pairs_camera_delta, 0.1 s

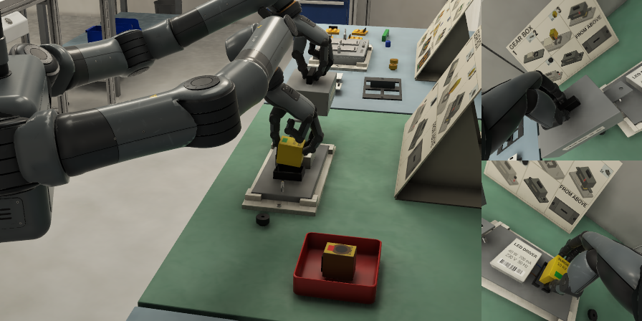R 105 -35 1484, -7 86 51, 97 18 -17, 44, tips 16 15 124, 26 75 125, 6 75 125, -14 42 56. L 166 -204 1719, 1 92 40, -97 -9 22, 8, tips 17 -34 123, 25 -59 124, 6 -59 124, -14 -43 57. Base. Camera 666, -1 -92 -40

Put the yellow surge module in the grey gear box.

R: position x=-3 y=+4 z=+5 rotation rx=+0.2 ry=-0.1 rz=+0.0 grip=-15 thumb thumb_x=+2 thumb_y=+24 thumb_z=-4 index index_x=-1 index_y=-12 index_z=-2 middle middle_x=+0 middle_y=-12 middle_z=-4 ring ring_x=+0 ring_y=-1 ring_z=+1 | L: position x=+0 y=-2 z=-2 grip=-8 thumb thumb_x=+3 thumb_y=-22 thumb_z=-9 index index_x=-1 index_y=+12 index_z=-5 middle middle_x=+0 middle_y=+10 middle_z=-5 ring ring_x=+0 ring_y=+0 ring_z=+0 | base forward=+0 left=+0 turn_left=+0.0
